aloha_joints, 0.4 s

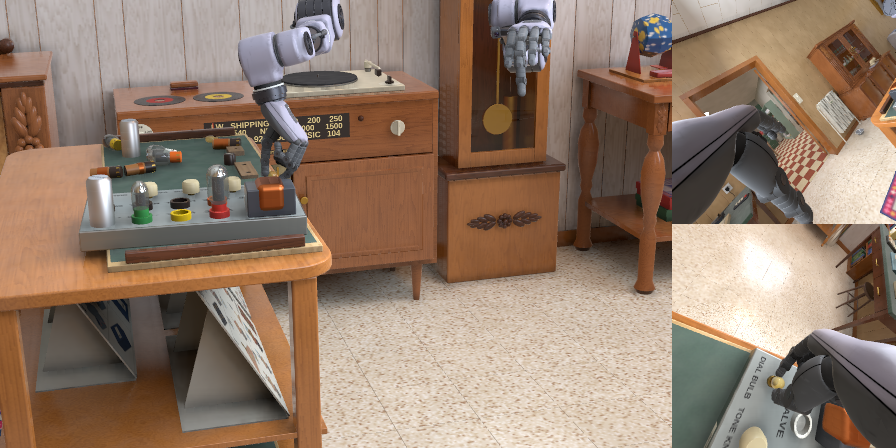R joints 42 -11 51 5 -89 -98, 607 -156 81, 20 -37 -91, -18 89 -41, 5, tips 15 34 124, 22 65 126, 5 43 74, -11 40 66, -27 37 60. L joints -17 3 135 0 -45 0, 455 281 250, 59 4 -80, -80 5 -59, 96, tips 15 12 123, 26 -105 124, 5 -106 125, -16 -106 122, -40 -102 103. Torso joints 609. Base. Camera 2341 486 573, -91 -27 -31, -28 96 -2
[-0.300, 0.060, 2.359, -0.002, -0.777, -0.002, 1.00, 0.015, 0.012, 0.123, 0.026, -0.105, 0.124, 0.005, -0.106, 0.125, -0.016, -0.106, 0.122, -0.040, -0.102, 0.103, 0.728, -0.197, 0.888, 0.088, -1.547, -1.708, 0.05, 0.015, 0.034, 0.124, 0.022, 0.065, 0.126, 0.005, 0.043, 0.074, -0.011, 0.040, 0.066, -0.027, 0.037, 0.060, 0.609, 0.000, 0.000, 0.000]

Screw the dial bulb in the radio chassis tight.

[-0.299, 0.058, 2.359, -0.001, -0.778, -0.004, 1.00, 0.015, 0.012, 0.123, 0.026, -0.105, 0.124, 0.005, -0.106, 0.125, -0.016, -0.106, 0.122, -0.040, -0.102, 0.103, 0.687, -0.214, 0.928, -0.062, -1.397, -0.906, 0.00, 0.016, 0.045, 0.120, 0.021, 0.051, 0.122, 0.005, 0.043, 0.071, -0.011, 0.040, 0.063, -0.027, 0.037, 0.057, 0.609, 0.000, 0.000, 0.000]
